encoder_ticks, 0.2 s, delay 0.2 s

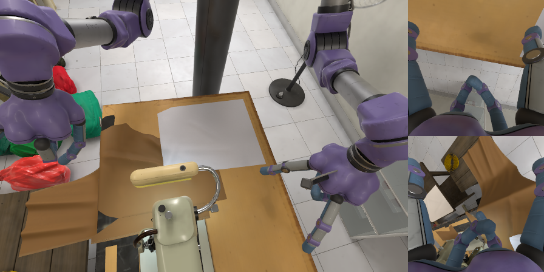R joints 22 -4 99 124 126 10, 660 -267 917, 35 -13 -93, -47 83 -29, 133, tips 0 -140 162, 140 0 161, 0 12 179, 26 0 114. L joints 19 15 95 67 -137 128, 597 354 856, 12 1 -99, -26 -97 -4, 126, tips 0 132 168, 140 0 160, 0 -14 179, 7 0 154. Camera 781 56 1374, -49 -1 -87, -18 98 8
2301,2000,3178,3458,3480,2166,133,0,-140,162,140,0,161,0,12,179,26,0,114,2266,2216,3131,2807,486,3508,126,0,132,168,140,0,160,0,-14,179,7,0,154

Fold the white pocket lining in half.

2184,1996,3283,3525,3290,2093,133,0,-140,162,140,0,160,0,12,179,26,0,113,2199,2236,3210,2803,519,3423,125,0,132,168,140,0,161,0,-13,179,21,0,135
